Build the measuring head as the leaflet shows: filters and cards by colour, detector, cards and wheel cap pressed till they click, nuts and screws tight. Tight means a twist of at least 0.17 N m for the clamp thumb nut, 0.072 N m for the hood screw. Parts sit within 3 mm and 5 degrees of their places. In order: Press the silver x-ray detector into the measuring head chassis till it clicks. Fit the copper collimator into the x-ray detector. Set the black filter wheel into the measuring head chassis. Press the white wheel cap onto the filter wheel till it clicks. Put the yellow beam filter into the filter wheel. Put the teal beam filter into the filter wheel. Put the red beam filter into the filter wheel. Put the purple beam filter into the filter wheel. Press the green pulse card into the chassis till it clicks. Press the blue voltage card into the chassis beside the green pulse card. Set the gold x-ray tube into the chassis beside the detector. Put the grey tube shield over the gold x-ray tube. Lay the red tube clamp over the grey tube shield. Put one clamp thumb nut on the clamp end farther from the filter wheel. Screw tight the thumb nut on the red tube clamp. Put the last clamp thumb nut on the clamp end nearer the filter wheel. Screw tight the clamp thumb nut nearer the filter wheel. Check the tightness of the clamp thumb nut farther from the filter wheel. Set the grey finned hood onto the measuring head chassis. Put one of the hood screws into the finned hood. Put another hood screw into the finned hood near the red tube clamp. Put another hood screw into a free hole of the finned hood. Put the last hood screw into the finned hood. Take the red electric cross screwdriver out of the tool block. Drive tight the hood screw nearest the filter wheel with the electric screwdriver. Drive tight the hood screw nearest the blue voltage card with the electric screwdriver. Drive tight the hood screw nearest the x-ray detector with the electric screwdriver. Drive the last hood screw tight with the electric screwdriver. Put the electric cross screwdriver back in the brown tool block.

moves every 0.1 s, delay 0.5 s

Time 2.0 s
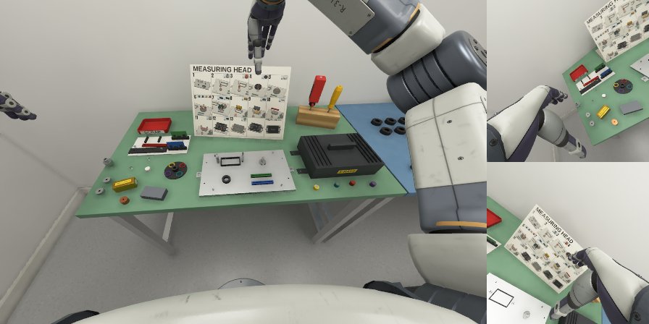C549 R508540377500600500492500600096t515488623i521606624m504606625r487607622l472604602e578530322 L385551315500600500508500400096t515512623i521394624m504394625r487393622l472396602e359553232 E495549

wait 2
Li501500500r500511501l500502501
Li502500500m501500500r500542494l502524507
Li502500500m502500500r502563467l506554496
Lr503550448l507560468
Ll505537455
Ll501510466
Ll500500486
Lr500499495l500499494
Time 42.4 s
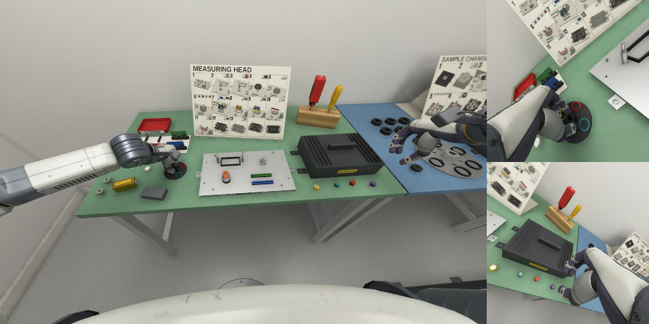C549 R607582330500600500513500599026t515526624i523567625m506567625r490540566l479539560e640555234 L433625353500600500496500400008t515470624i515438625m506456572r491460563l479461557e369566274 E495549

L500485500e499492500
L500491500m500500497r500499498l500499498
hold
Lm500500497r500499499
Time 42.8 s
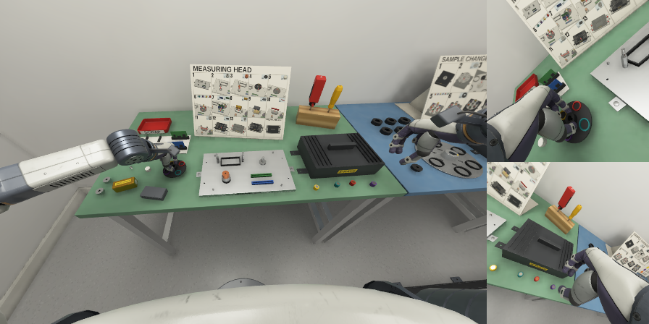C549 R607582330500600500513500599026t515526624i523567625m506567625r490540566l479539560e640555234 L433619353500600500496500400008t515470624i516438625m506456568r491460560l479460554e369564274 E495549

Lm500499498r499499499l500499499
L500498500
L501491500
L503481500r500498499
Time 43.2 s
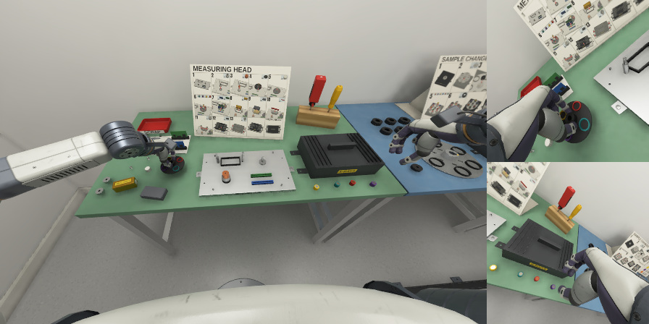C549 R607582330500600500513500599026t515526624i523567625m506567625r490540566l479539560e640555234 L433616353500600500496500400008t515470624i516438625m506456565r490459558l479459552e368561274 E495549

L512473501500502500500
L523469502500505500500
L538478504500509501500
L549490505500511500500
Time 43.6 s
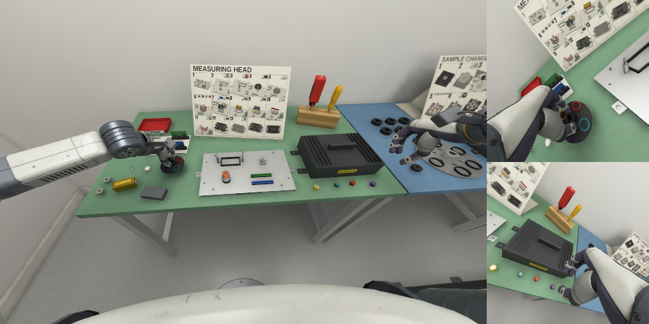C549 R607582330500600500513500599026t515526624i523567625m506567625r490540566l479539560e640555234 L433614353500600500496500400008t515470624i516438625m506455563r490459557l478458551e368561274 E495549

L555498505500512500500e527499536
L556500505500512500500e530498536
L555500504500512500500e530499533
L555501504500512500500e533500532
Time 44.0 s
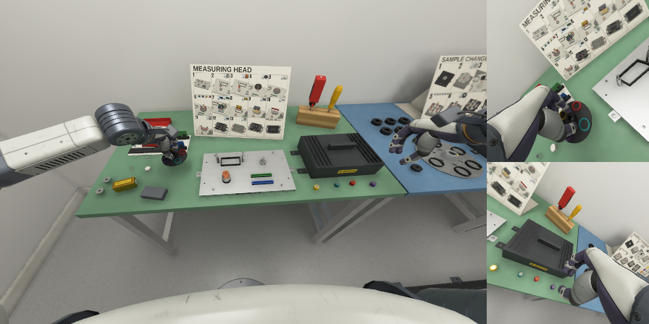C549 R607582330500600500513500599026t515526624i523567625m506567625r490540566l479539560e641555234 L443603354500600500489500401008t515470624i516438625m506455563r490457556l478458551e372558280 E495549

L556500505500512499500
L556500505500512499500
L555499504501512500500
L555500504501512500500
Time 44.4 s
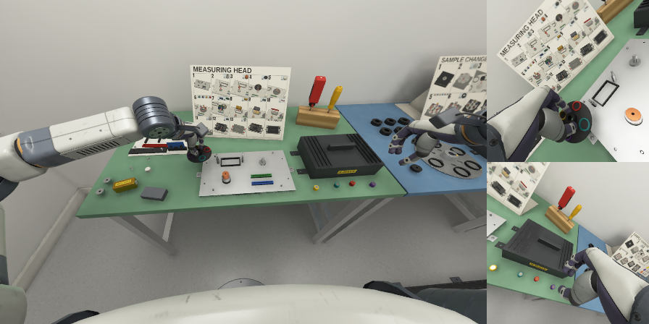C549 R607582330500600500513500599026t515526624i523567625m506567625r490540566l479539560e640555233 L466603356499600500471499404008t515470624i516438625m506455563r490457556l478458551e384558295 E495549

L554500504500512499500e540498520
L554501504500512499500
L549507504500511500500
L540515503500509500500
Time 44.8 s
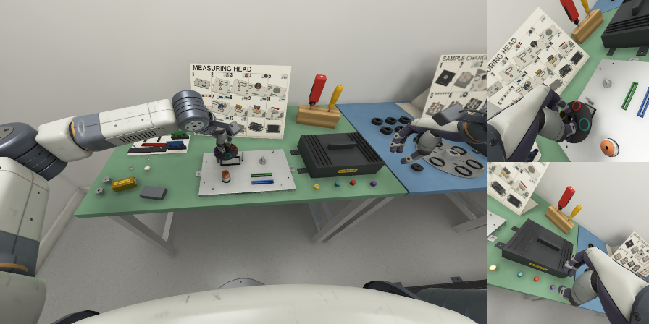C549 R607581330500600500513500599026t515526624i523567625m506567625r490540566l479539560e641555234 L493602358499600500452500412008t515470624i516438625m506455563r490457556l478458551e401558308 E495549

L523520502
L508520501501502499500
L500512500
L499504500
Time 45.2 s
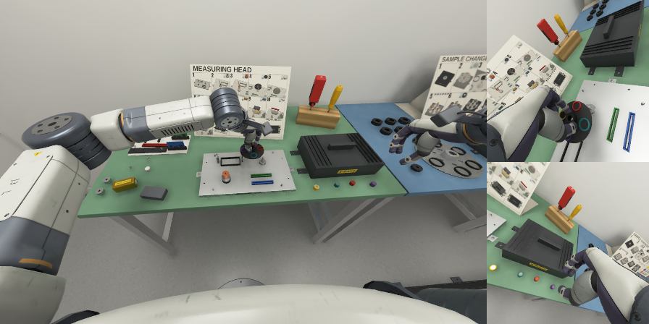C549 R607582330500600500513500599026t515526624i523567625m506567625r490540566l479539560e640555234 L513604360499600499439499421008t515470624i516438625m506455563r490457556l478458551e419559316 E495549

L500500500
hold
L500500500
L500503500500499500500
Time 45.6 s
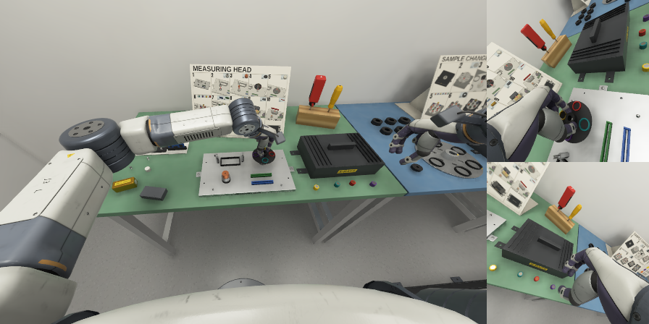C549 R607582330500600500513500599026t515526624i523567625m506567625r490540566l479539560e641555234 L519611360500600500435500424008t515470624i516438625m506455563r490457556l478458551e424563317 E495549

L500506500t502489497
L500506500
L500505500
L500504500
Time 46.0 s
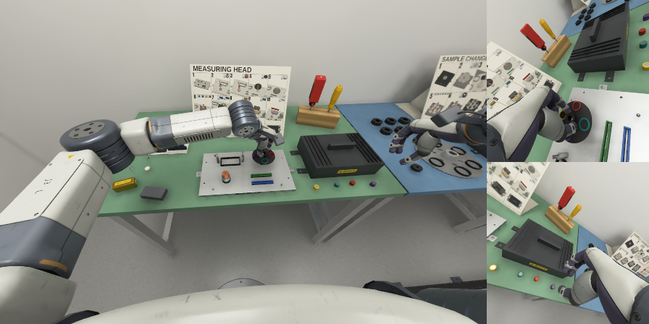C549 R607582330500600500513500599026t515526624i523567625m506567625r490540566l479539560e640555234 L519611360500600500436500424008t515470624i516438625m506455563r490457556l478458551e424563317 E495549

L500503500
L500502500
hold
hold
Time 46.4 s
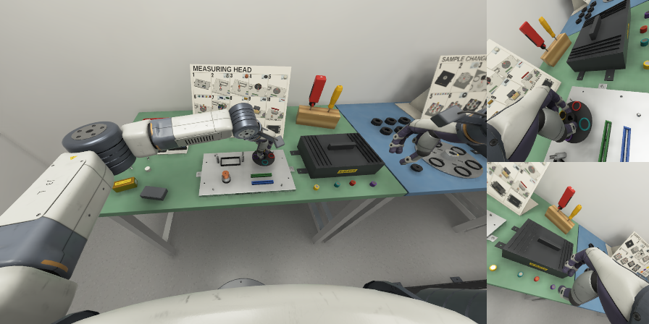C549 R607582330500600500513500599026t515526624i523567625m506567625r490540566l479539560e640555234 L519614360500600500436500423009t516470624i516438625m506455563r490457556l478458551e424565317 E495549

hold
L500503500
L500506500
L500507500
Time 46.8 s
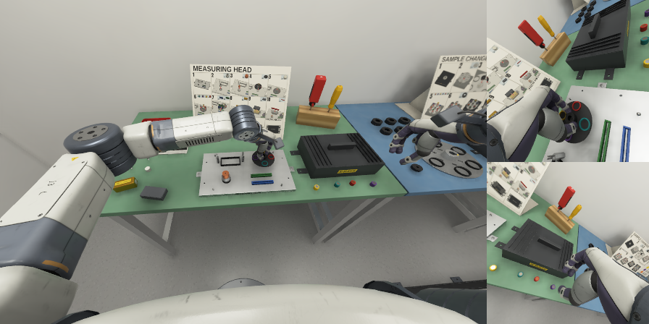C549 R607582330500600500513500599026t515526624i523567625m506567625r490540566l479539560e640555234 L519615360500600500436500423009t516470624i516438625m506455563r490457556l478458551e424565317 E495549

L500507500
L500507500
L500506500t501492498i501509498
L500504500t500497499i500503499
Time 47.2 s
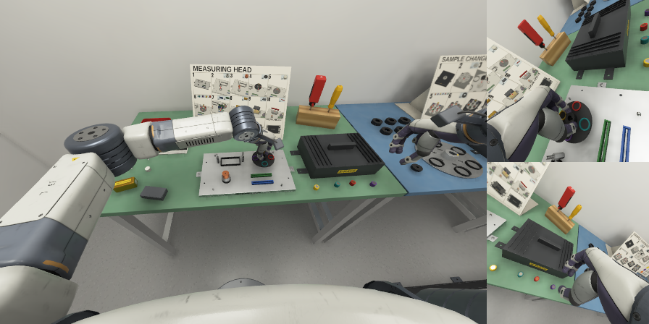C549 R607582330500600500513500599026t515526624i523567625m506567625r490540566l479539560e640555234 L519616361500600500436500423009t516470624i516438625m506455563r490457556l478458551e424566317 E495549

L500501500t500501500i500499500
Lt500503500i500497500
Lt500505500i500495500
Lt500510500i500489500m500502503r500502504l501502502
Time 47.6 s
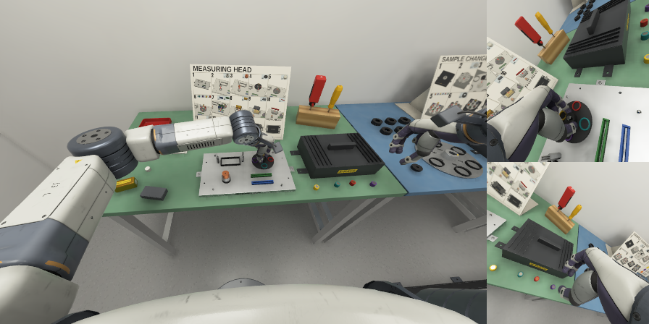C549 R607582330500600500513500599026t515526624i523567625m506567625r490540566l479539560e640555234 L519619360500600500436500423009t516470624i516438626m506455563r490457556l478458551e424568316 E495549

Lt500507500i500491500m500501506r500501503l501503503
Lt499504500i499495500m500500506r500502507l500502505
Lm500500506
Lm500500506r500500504l500500503
Lr500500502
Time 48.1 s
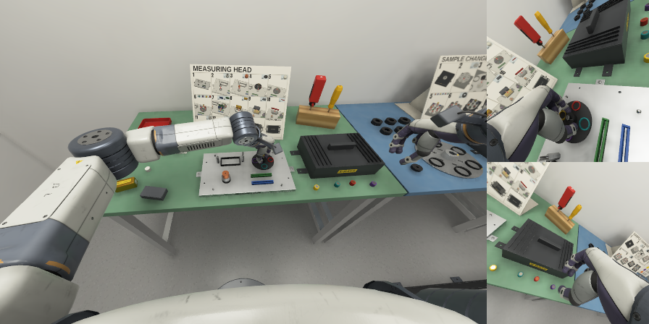C549 R607582330500600500513500599026t515526624i523567625m506567625r490540566l479539560e640555234 L519619360500600500436500423015t516475624i516433626m506455563r490457556l478458551e424568316 E495549

Lr500500502l501500502
hold
Ll500500502
Lr500500501l500500501
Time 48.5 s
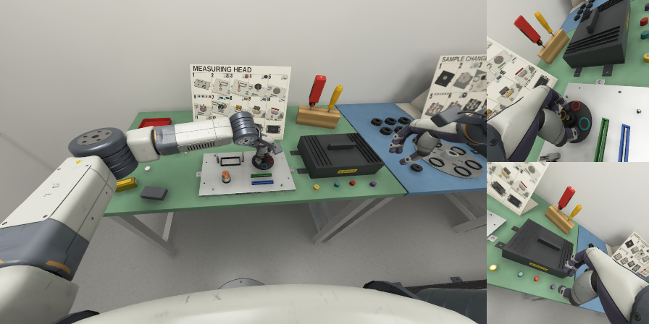C549 R607582330500600500513500599026t515526624i523567625m506567625r490540566l479539560e640555234 L519619360500600500436500423024t515481624i515426626m506456572r490459564l478461557e424568316 E495549

hold
hold
L500494500e500492501
L500489500
L500491500
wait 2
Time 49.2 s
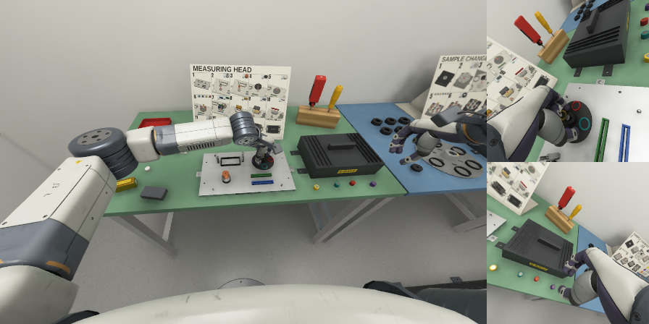C549 R607582330500600500513500599026t515526624i523567625m506567625r490540566l479539560e640555234 L519619361500600500436500423024t515481624i515426626m506456574r490459566l479461559e424568316 E495549

hold
Li501499500m500500501
Lt500507501i501491501m499499510
Lt500518501i503480501m498488533
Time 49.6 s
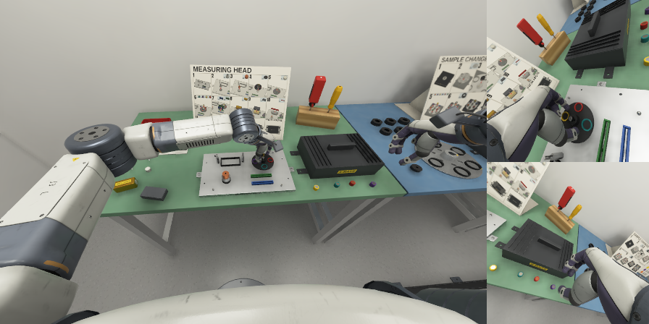C549 R607582330500600500513500599026t515526624i523567625m506567625r490540566l479539560e640555233 L519617361500600500436500423024t515481624i515426626m506456574r490459566l479461559e424566317 E495549

Lt500527499i507474499m497459547
Lt500524498i504481498m500446538
Li505488498m502453516
Lm503473502
Lm501489499
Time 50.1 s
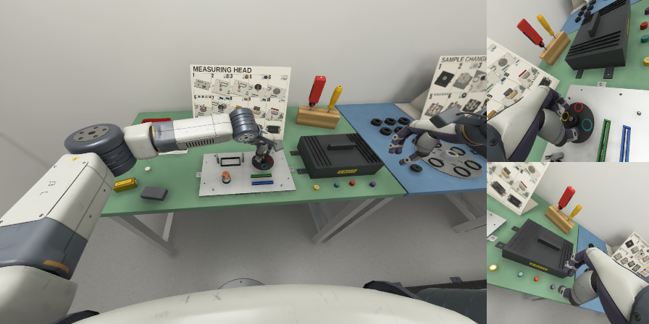C549 R607582330500600500513500599026t515526624i523567625m506567625r490540566l479539560e640555233 L519616361500600500436500423031t515484625i516420627m506456581r490459566l479461559e424566317 E495549

hold
L500499500
L500492500
L499483500t500492502i501504501m500505500
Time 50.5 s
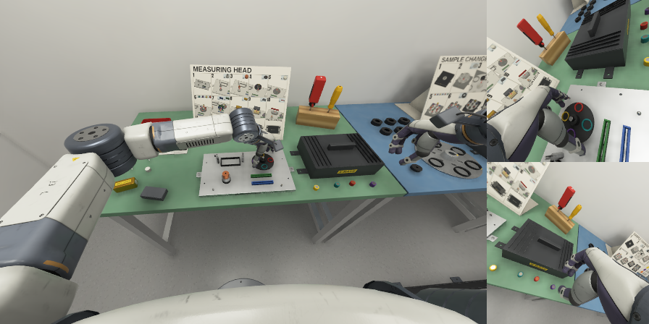C549 R607582330500600500513500599026t515526624i523567625m506567625r490540566l479539560e640555233 L519617361500600500436500423096t515511623i522395625m506400626r490459566l479461559e424566317 E495549

L494472500t500484502i501512501m500512500
L486466499t500485501m500512500
L471472498500501500500t500490500i500506499m500512500
L457485497500502501500t500492499i500507499m500512500
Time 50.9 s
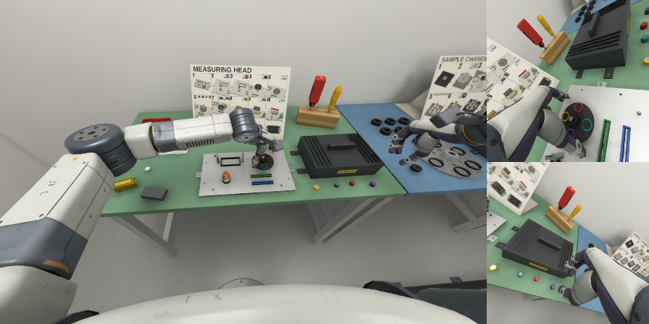C549 R607582330500600500513500599026t515526624i523567625m506567625r490540566l479539560e640555233 L519616360500600500436500423096t515512623i523396625m506394625r490459566l479461559e424565317 E495549

L449495497500502500500t500490500i500509500m500512500e454495482
L447501497499502500500t500489500i500510500m500512500
L447504497499502500500t500489500i500511500m500512500
L447505497499502500500t500491500i500511500m500511500
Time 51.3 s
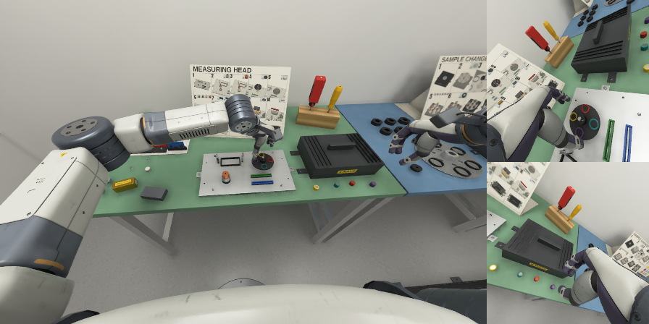C549 R607582330500600500513500599026t515526624i523567625m506567625r490540566l479539560e640555233 L515604360500600501436501423075t515496625i524408626m506406625r490459566l479461559e417559316 E495549

L447506496500502500500t500497500i500506500m500505500
L447505497500502500500t500498500i500506500m500503500
L447504497499502500500i500503500e466499468
L448504497499502501500t500494499i500504499m500504499r500500499l500500499e470499468
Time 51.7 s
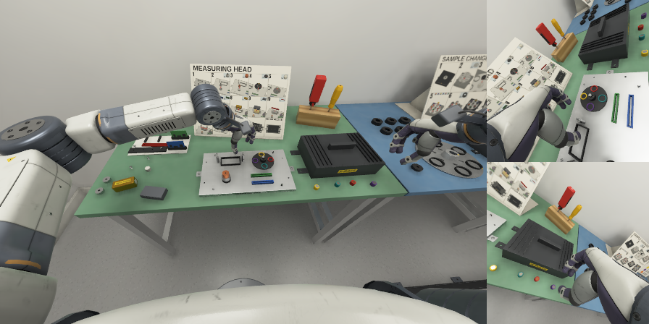C549 R607581330500600500513500599026t515526624i523567625m506567625r490540566l479539560e641555234 L493601359500600500434500425050t515485625i524418626m506421625r490459566l479461559e398558307 E495549

L448504497500502501500t500498499m500501499r500501500l501500500e472499467
L447506497500502500500t500499500i500501500m501500500
L446505497500502500500l500500501
L447504497499502500500i500499500
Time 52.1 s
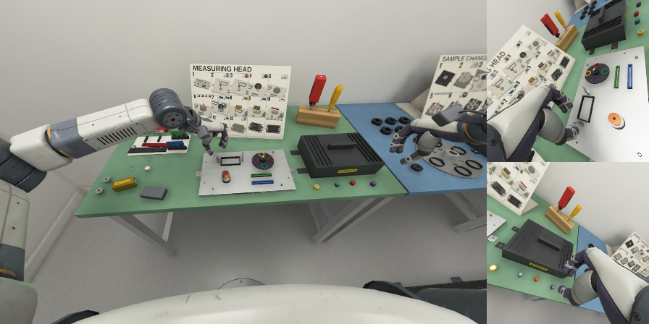C549 R607582330500600500513500599026t515526624i523567625m506567625r490540566l479539560e641555234 L468604357500600500431500427035t515479625i524429626m506429625r490459566l479461559e382560293 E495549

L448504497499502500500r500499500
L447505497500502500500m499500500
L448505497500502500500
L449506497500502501500e491496479
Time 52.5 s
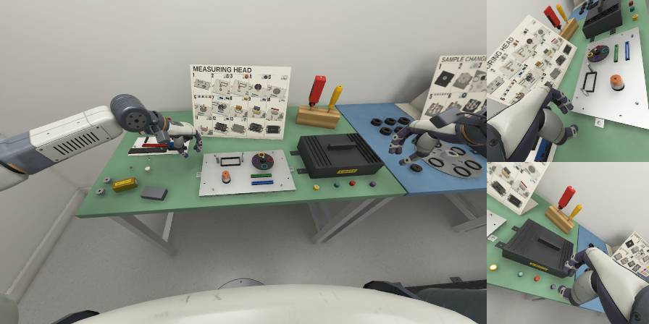C549 R607582330500600500513500599026t515526624i523567625m506567625r490540566l479539560e640555234 L447606356500600500429500429031t515477624i524431625m507431625r490460566l479461559e371561279 E495549

L454511497500502501500
L463518498
L479522499
L491520500
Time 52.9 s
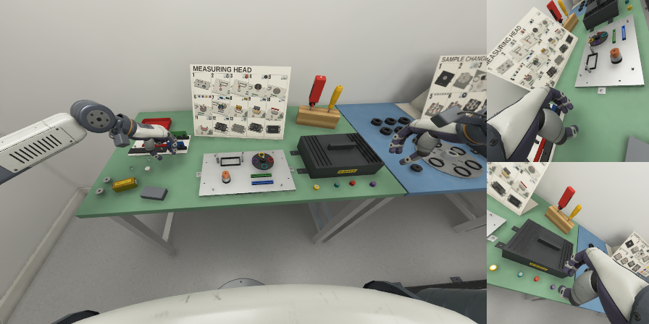C549 R607582330500600500513500599026t515526624i523567625m506567625r490540566l479539560e640555233 L425608354501600500427501431031t515477624i524430625m506430625r490460566l478461560e365561267 E495549

L498513500500501500500
hold
hold
hold
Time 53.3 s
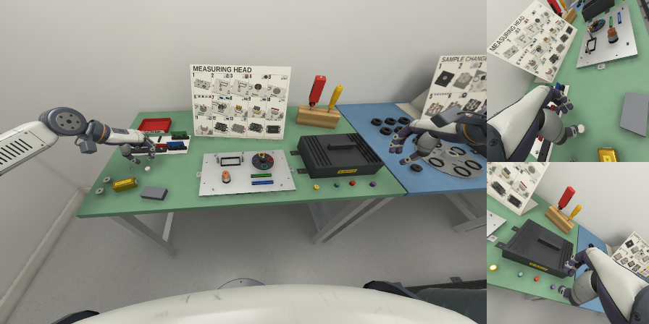C549 R607582330500600500513500599026t515526624i523567625m506567625r490540566l479539560e640555234 L407614353500600500426500433032t515477624i524430625m506430625r490460566l478461560e363562261 E495549

L501506499
L501512499
L500515499
L500514500500499500500
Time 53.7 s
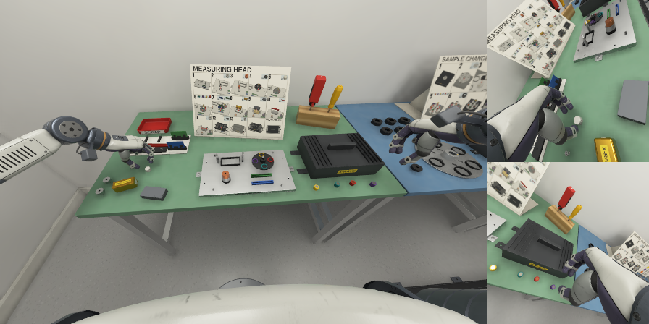C549 R607582330500600500513500599026t515526624i523567625m506567625r490540566l479539560e640555234 L406618353500600500425500434032t515477624i524430625m506430625r490460566l478461560e363563261 E495549

L500511500
L500507500
L500504500
hold
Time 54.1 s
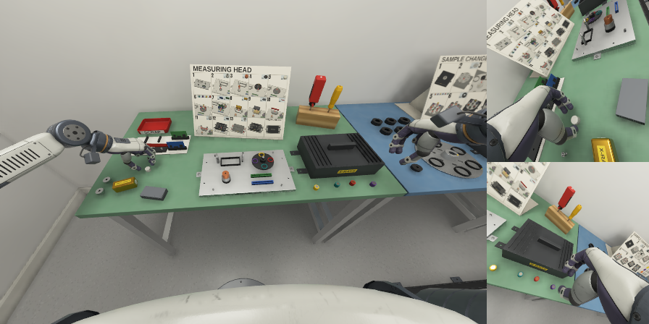C549 R607582330500600500513500599026t515526624i523567625m506567625r490540566l479539560e640555234 L406622353500600500425500434032t515477624i524430625m506430625r490459566l478461560e363564261 E495549

L500500500
Lt500495500i500504500m500505500
hold
Lt500495500i500504500m500505500
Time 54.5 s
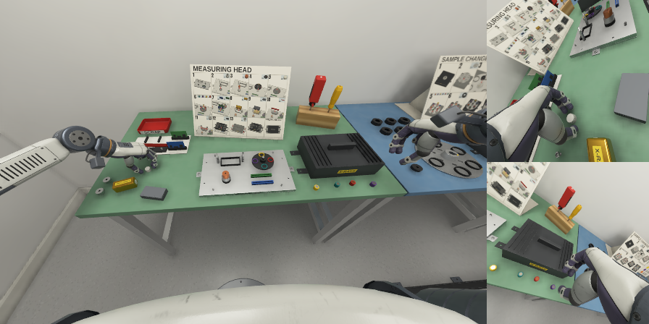C549 R607582330500600500513500599026t515526624i523567625m506567625r490540566l479539560e640555234 L406626353500600500426500433032t515477624i524430625m506430625r490459566l478461560e364565261 E495549

Lt500495500i500504500m500505500
Lt500496500i500504500m500505500
Lt500496500i500504500m500505500
Lt500500499i500504500m500501500
Li500504500
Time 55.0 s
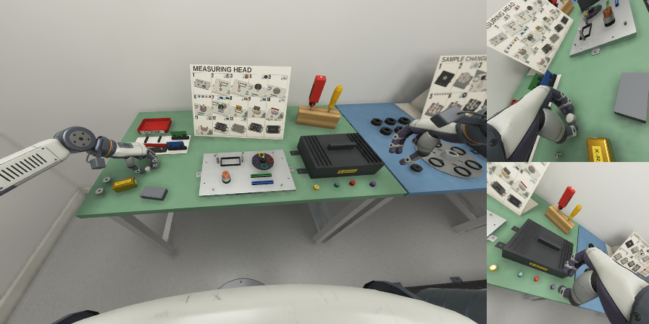C549 R607582330500600500513500599026t515526624i523567625m506567625r490540566l479539560e640555234 L406626353500600500426500433022t515472624i524434625m506435625r490459566l478461560e364565261 E495549

Li500504500
Lt500501500i500505500
Lt500499500i499500500m500501499
Lt500495499i499501499m500503499r500500498l501500498
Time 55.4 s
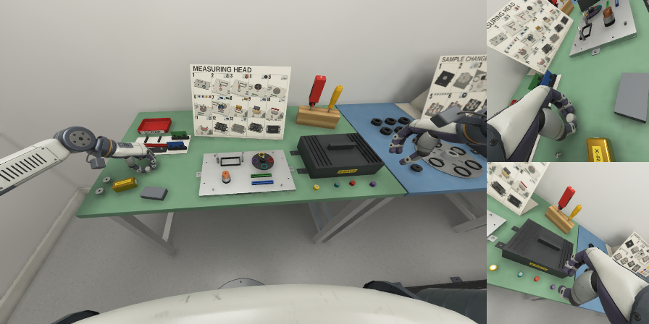C549 R607582330500600500513500599026t515526624i523567625m506567625r490540566l479539560e640555234 L406625353500600500426500433015t515469625i524439625m506439626r490459566l478461560e364565261 E495549

L500499500i499500499r500500497l501500497
L500496500r500500497
L500492500i500502500r500500497l500499498
L500488500l500499498
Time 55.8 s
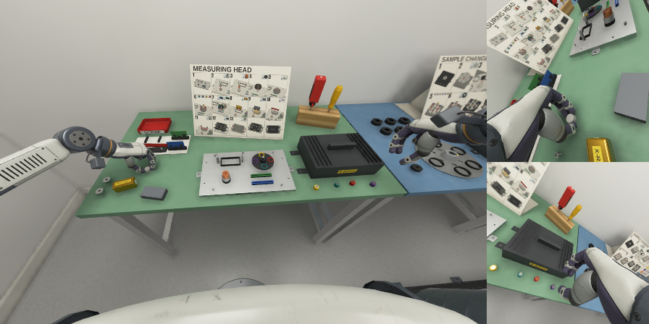C549 R607582330500600500513500599026t515526624i523567625m506567625r490540566l479539560e640555234 L406625353500600500426500433015t515471624i524442626m506439625r490459566l478461560e364565261 E495549

L500484500m500503499r500499498
L500483500t500495499r500499498l500499498
L500486500
L500491500
